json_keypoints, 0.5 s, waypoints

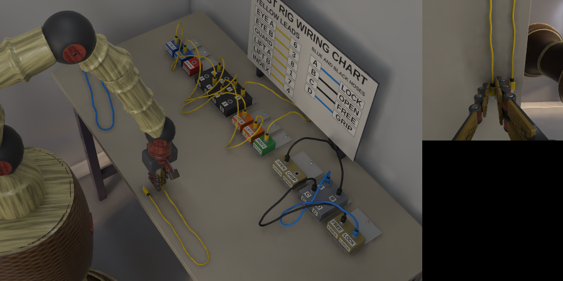R 409 120 39, -5 12 -99, -91 -41 0, 13. Base. Camera 378 -916 1502, 11 62 -78, 99 -17 1
{"arm": {"points": [415.6, 105.3, 158.2, 424.3, 126.8, 39.3, 394.5, 113.3, 39.2]}, "base": [0.0, 0.0, 0.000]}

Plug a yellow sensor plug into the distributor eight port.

{"arm": {"points": [414.9, 104.8, 171.1, 418.3, 123.8, 52.2, 400.0, 115.6, 52.1]}, "base": [-0.2, 0.3, 0.000]}
